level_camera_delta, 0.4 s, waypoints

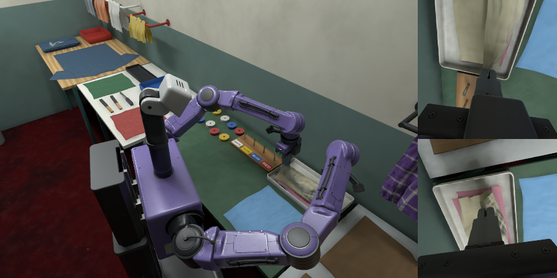R 419 777 622, 8 100 6, -80 10 -59, 2. L 298 771 786, 8 100 6, -80 10 -59, 2. Base. Camera 887, -2 63 78, 100 3 0

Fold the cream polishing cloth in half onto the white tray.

R522525519506500492499 L523527519506500492499 B500500500
